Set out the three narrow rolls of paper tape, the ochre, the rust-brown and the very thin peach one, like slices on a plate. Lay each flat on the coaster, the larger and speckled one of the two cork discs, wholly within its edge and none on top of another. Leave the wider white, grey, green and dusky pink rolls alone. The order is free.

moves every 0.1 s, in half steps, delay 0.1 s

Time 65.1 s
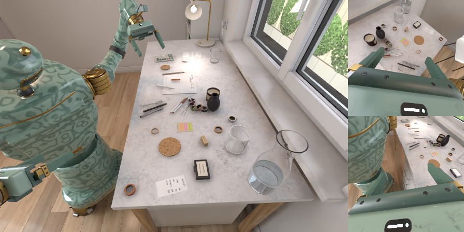C545 R412597313526546585595471487110e353627257 L472577434545565439418503442110e412599491

hold
L498508492502504500500
L499522478506512501491
L499538459509520502500
R498498500 L500552445511524504491
L500564433511526504500
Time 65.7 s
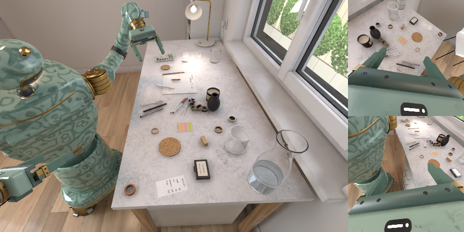C545 R412597313526546585595471487110e353627257 L472582428538569438413504451092e414599491

L498572427511526504491
L498576425511528502500e543514493
L499576422511528502492
L500578424509528502500
L498580425507528505491
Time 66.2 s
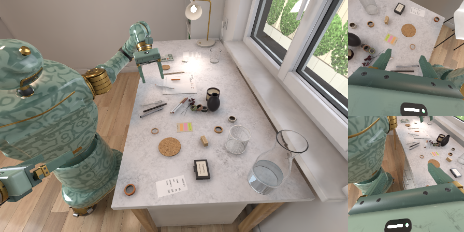C545 R412597313526546585595471487110e353627257 L473602408521576438404506474075e424602489

L497580429507528503500
L497582431507528503492e555496482
L496586433505528503500e557498479
L494586436505528503500e560496475
L492580444505528503500
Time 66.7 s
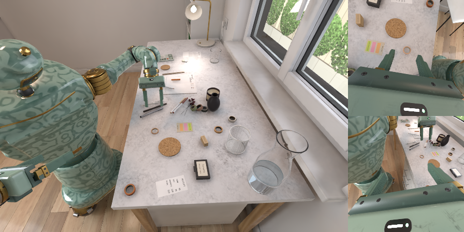C545 R412597312526546585595471487110e353627257 L472624390502580439400503500058e438601485

L493572457503528503500
L494556471500526502500
L494538483500520502497
L496522493500512502497
hold
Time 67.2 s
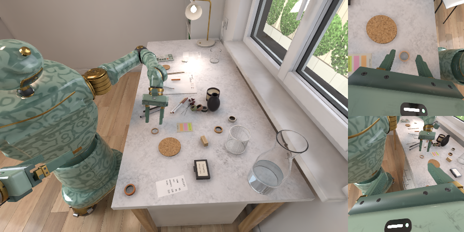C545 R412597313526546585595471487110e353627257 L470639381487581442403500522055e450599479

hold
L498498500
hold
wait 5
L500496500
hold
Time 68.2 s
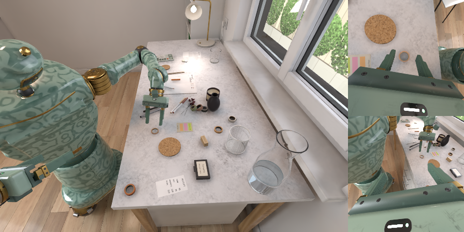C545 R412597313526546585595471487110e353627257 L470640381486581443403500523055e450599478

hold
L498502500
L497512497
L496526493
L498534490
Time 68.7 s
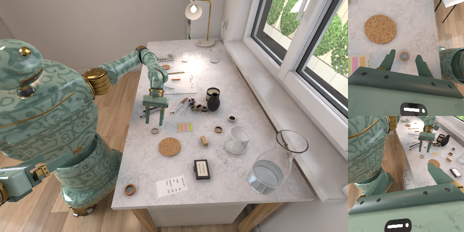C545 R412597313526546585595471487110e353627257 L470640380486581442403500523055e450599478

L498536492
L499530496
L498522498
L498512500
L498506500
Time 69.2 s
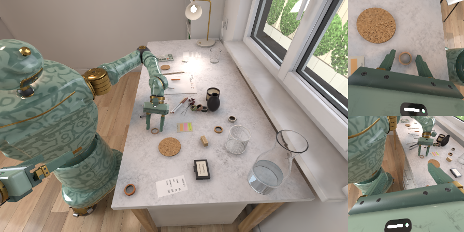C545 R412597313526546585595471487110e353627257 L470649378486581443403500523055e452599477

L500502502
L500500500500500498478
hold
L498500498
L498500498500500500494
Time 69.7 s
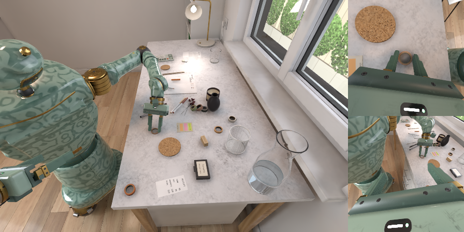C545 R412597313526546585595471487110e353627257 L470650378487581442403500523037e452599477

hold
L500500500500500500494
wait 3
L500488500
L502474498
L510460488500492500500
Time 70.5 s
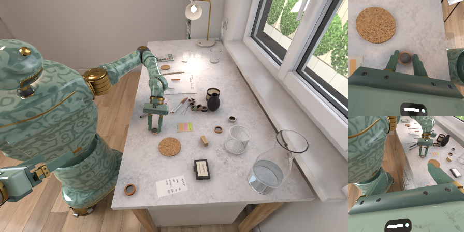C545 R412597313526546585595471487110e353627257 L470648378487581442403500523037e452599477

L521456473500482500500
L536462451500474500500
L546474437500468500500
L546488437500466500500
L540500448500468500500
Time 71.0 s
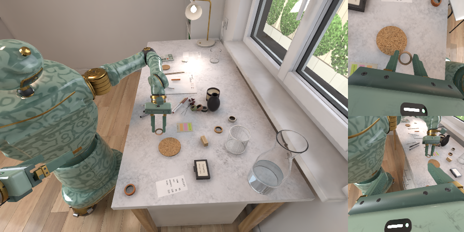C545 R412597312526546585595471487110e353627257 L478640367498581442400500503037e461598471

L529510465498472500500
L518512480498478498500
L508508490500488498500
hold
hold
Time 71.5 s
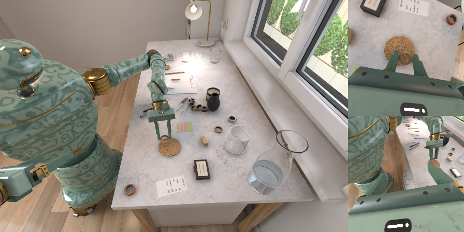C545 R412597313526546585595471487110e353627257 L484642360509581442401500484037e468599463

hold
L498498502
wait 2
L500510500
L502522498
L502528498
L500526500
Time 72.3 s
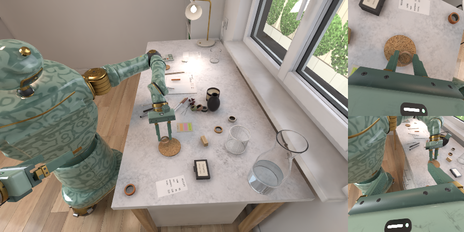C545 R412597313526546585595471487110e353627257 L484644360509581442401500485037e468599463

L498516500
L500508500500500500510
L500502500500500500509
hold
hold
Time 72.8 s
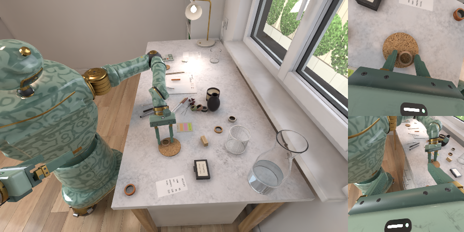C545 R412597313526546585595471487110e353627257 L485648360509581442401500484046e468600463

hold
hold
L498486500
L500472502500498500500
L513458505498490500500
L529452510498482498500
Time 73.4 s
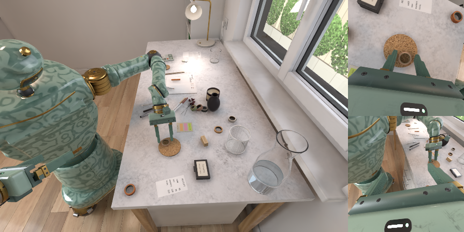C545 R412597313526546585595471487110e353627257 L485645360510581442401500483046e468599463

L555454517498472498500
L576462522498468498510
L590474528498466498500
L592482529498466498500
L595488531500464498500
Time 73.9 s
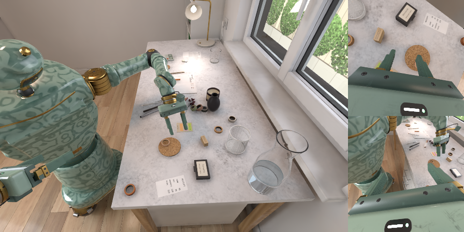C545 R412597313526546585595471487110e353627257 L503635365526579445409500458056e467598464

L593494531500464498500
L595498531497464497500
L595502531497464497500
L595506531497464497500
L590512529497466497500
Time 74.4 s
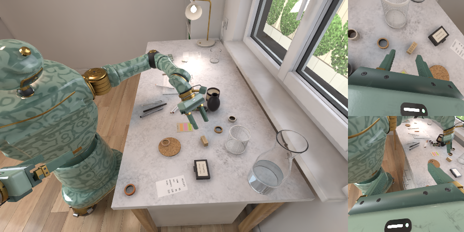C545 R412597313526546585595471487110e353627257 L527635374543578455427500432056e469599462

L578516528497466497500e517496482
L562516523500466498500
L545512517500470498500
L527514511500478498500
L513508505500488498500
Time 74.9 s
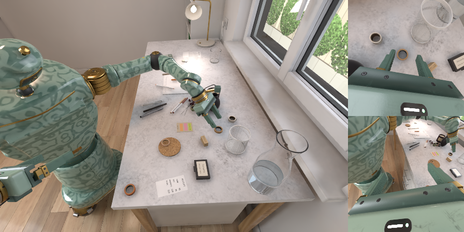C545 R412597312526546585595471487110e353627257 L544639380555577468449500414056e473599457

hold
hold
hold
hold
L506512499
L511528495
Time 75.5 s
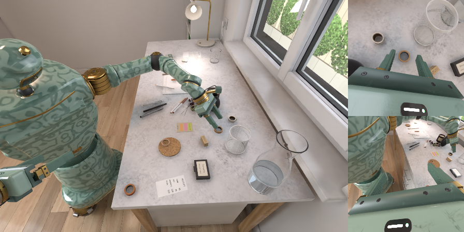C545 R412597313526546585595471487110e353627257 L545639380557576469452500412056e473599456

L511538494
L507536494
L503528497
L502520500
L500512500
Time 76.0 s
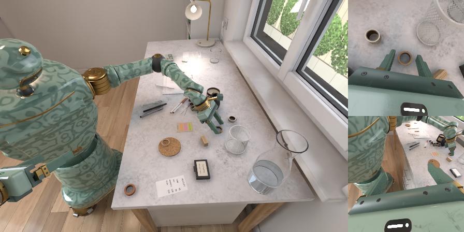C545 R412597313526546585595471487110e353627257 L548648379557577469452500412056e475601454

L500506500500500500478
hold
hold
L500498500
hold
L500498500500500500492
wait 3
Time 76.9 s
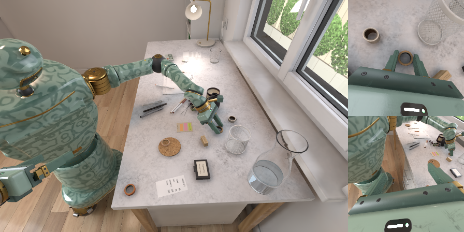C545 R412597313526546585595471487110e353627257 L548650378557577470452500412039e475601453

L498484500
L494470501
L478458494500504500500
L458456487500510500500
L434458480500514500500
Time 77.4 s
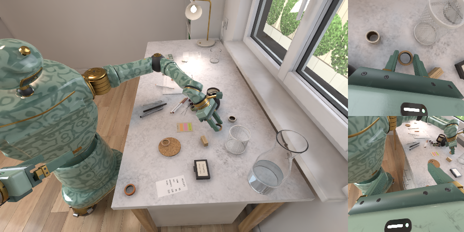C545 R412597313526546585595471487110e353627257 L545644378556577468450500413039e474600454

L416466473500516500500
L405476469500518500500
L403484468500518500500
L401492468498518502500
L399498469500518502500
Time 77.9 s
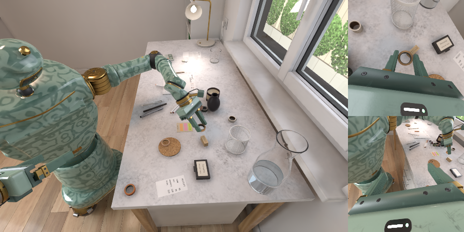C545 R412597313525546585595471487110e353627257 L523637370551576461438501421039e471599459

L399504467500518502500
L403510468500518500500
L414516472500520500500
L430518478500518502500
L450516484498514502500
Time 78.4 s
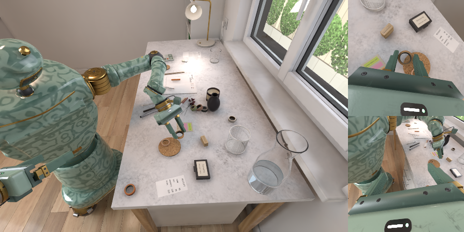C545 R412597313526546585595471487110e353627257 L499639362544576453426501432039e470599460

L469514490498512500500
L485508495
L494502499
hold
hold
hold
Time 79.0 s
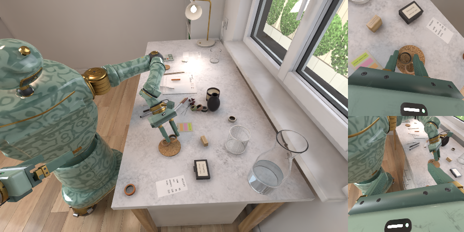C545 R412597313526546585595471487110e353627257 L494641360541576450422500437039e470600460

L508512492
L515524484
L512530487
L501526496
L498516500
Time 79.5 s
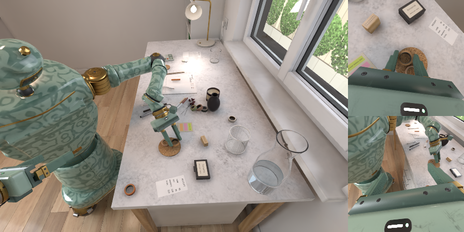C545 R412597312526546585595471487110e353627257 L496646358541576450422500437039e472601457

L498508500500500500510
L500504500500500500506
hold
hold
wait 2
L498482500
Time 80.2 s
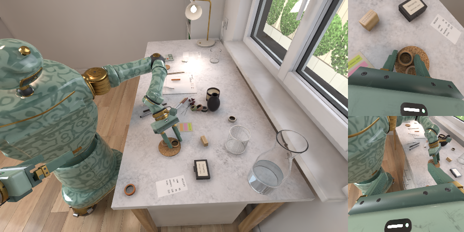C545 R412597313526546585595471487110e353627257 L496648358541576450422500437045e472601457

L496466499500502500500
L485452487502506500500
L468450468502512500511
L448456442502518500500
L432466425500522502500
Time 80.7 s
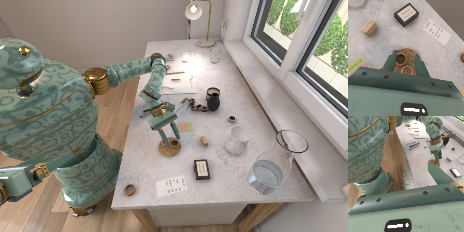C545 R412597313526546585595471487110e353627257 L493640355539577448420501441047e474600455

L422478417500524502500e541496415
L420488415500524500500e536494404
L420496415502524500500
L420502415502522502500
L420506415500522502500
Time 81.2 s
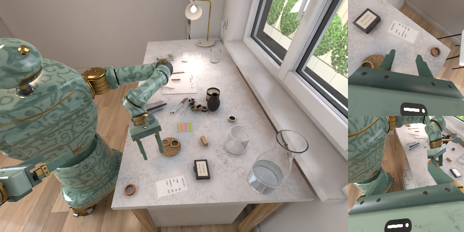C545 R412597313526546585595471487110e353627258 L474635333527577443409501458056e484600432

L422512417500524500500
L431516427500524500500
L445518442500522500500e500508434
L461518461500520500500
L474514475500516500500
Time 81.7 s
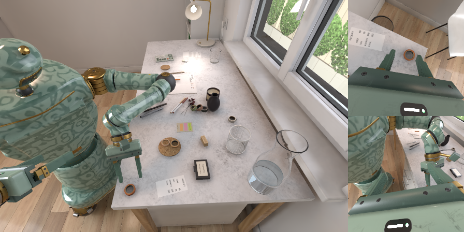C545 R412597312526546585595471487110e353627257 L456639313515578440403501477056e486602407

L487506488
hold
hold
hold
hold
L504512499
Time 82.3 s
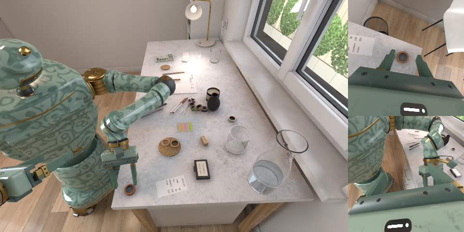C545 R412597312526546585595471487110e353627257 L453641310510578439401501484056e486603403

L507524496
L507532496
L505530497
L502524500
L500516500
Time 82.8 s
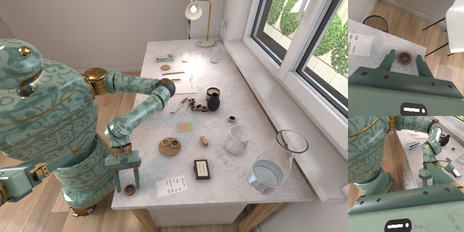C545 R412597312526546585595471487110e353627257 L454647309510579439401501484056e486607404

L500510500
L500504500498500500478
hold
L500498500
L498498498500500500493
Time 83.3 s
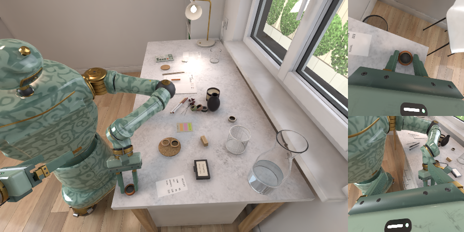C545 R412597313526546585595471487110e353627257 L454649309510578438401500484038e485609404

hold
hold
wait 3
L500484502
L503470505
L512458520500504500500
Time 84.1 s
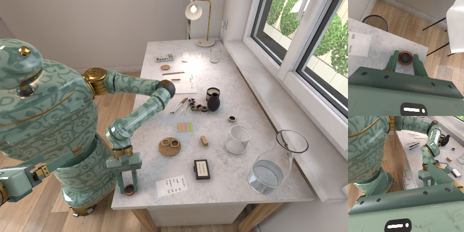C545 R412597312526546585595471487110e353627257 L454649308510578438401500484037e485608404

L525454538500508500500
L541458559500510500500
L553466574500510500500
L559476581500510500500
L559482583500512500500e479482609
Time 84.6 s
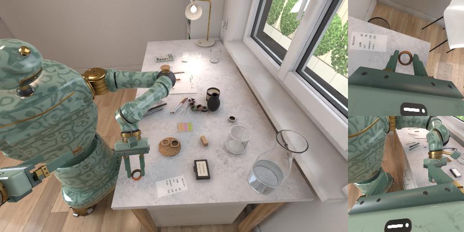C545 R412597312526546585595471487110e353627257 L462638320506578438400500491037e486603420

L559490585502512500500
L561494585500512500500
L562502587500510500500
L561506583500510500500
L551512573502512500500
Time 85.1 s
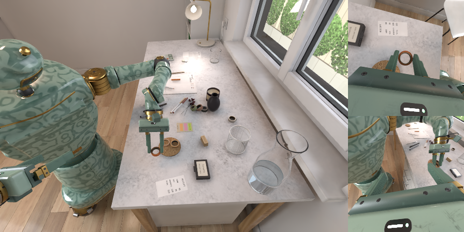C545 R412597313526546585595471487110e353627257 L478636342499578437400500501037e478600448

L541516559502512500500
L527516541500510500500
L518512525500506498500
L507508513
hold
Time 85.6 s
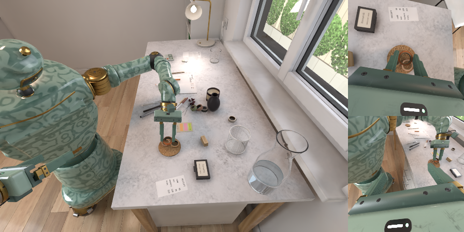C545 R412597313526546585595471487110e353627257 L488640356494578438400500510037e471600459

hold
hold
hold
L497504484500502500500
L495512468
L494520464
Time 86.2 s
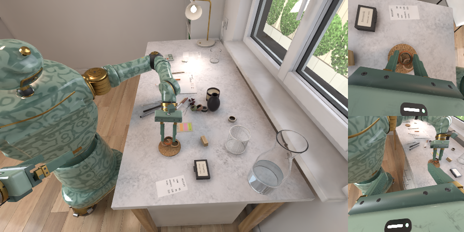C545 R412597313526546585595471487110e353627257 L488641355494578438401501510037e472600458

L496524472
L497524486
L497524497
L498516500
L500510502500500500510
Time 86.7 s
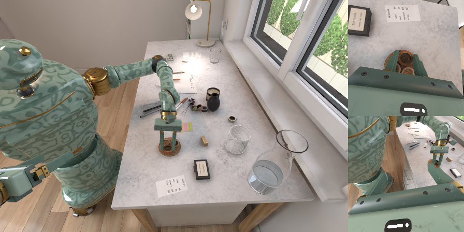C545 R412597312526546585595471487110e353627257 L487647349494578438401500511037e475602453

L500502500500500500508
hold
L498498500
hold
hold
L500488502
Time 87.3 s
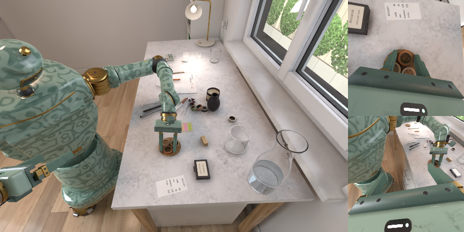C545 R412597313526546585595471487110e353627257 L487648349494578438401500511045e475603453

L498474502
L499456504
L500446510
L501436524
L503434540
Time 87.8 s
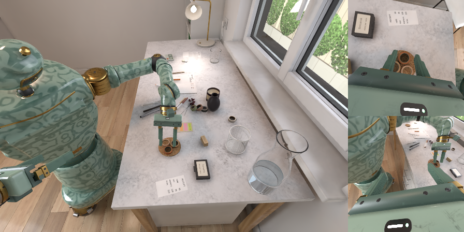C545 R412597312526546585595471487110e353627257 L487639351494578438401500511045e474601454

L505440552
L506452554
L505464550
L503474542
L502484528
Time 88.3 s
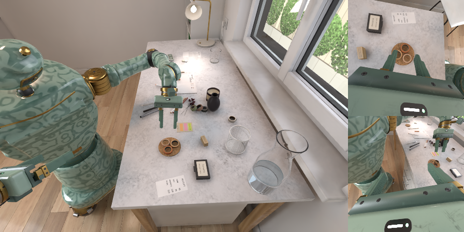C545 R412597313526546585595471487110e353627257 L489626364494578438401500511045e468598463

L501490516
L500496508
hold
hold
hold
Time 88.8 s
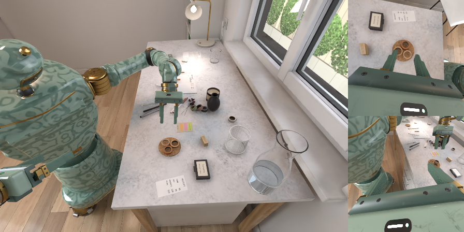C545 R412597313526546585595471487110e353627257 L489624367493578438401500511045e465597466

hold
hold
hold
hold
hold
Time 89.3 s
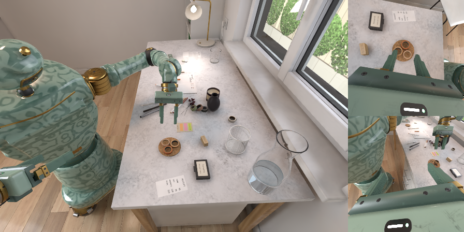C545 R412597313526546585595471487110e353627257 L489624367493578438401500511045e466597466

hold
hold
hold
hold
hold
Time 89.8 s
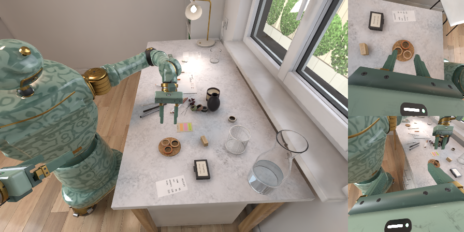C545 R412597313526546585595471487110e353627257 L489624367493578438401500511045e466597466

done
